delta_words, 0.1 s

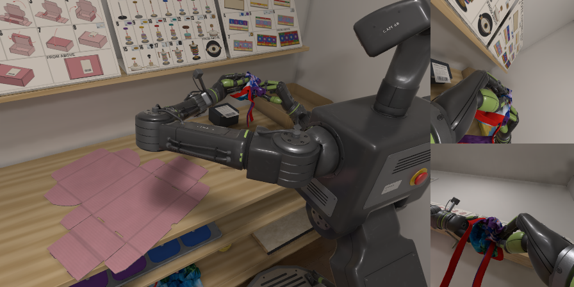R 174 414 957, -91 7 40, -6 -100 3, 0, tips 15 41 125, 24 50 126, 7 51 126, -10 43 56, -22 42 51. L 122 363 946, 98 -17 11, 11 1 -99, 0, tips 16 -41 124, 24 -51 125, 6 -49 123, -13 -55 121, -25 -58 109. Base. Camera 1466, 1 57 82, 100 -2 0

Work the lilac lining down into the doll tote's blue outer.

R right 10 up 1 near 3 tipnear 1 ccw 2 tipright 2t507545472i492478488m497479486r500501500l501499501 L right 0 open 1t506460475i494522488m499517489r500499501l501500500
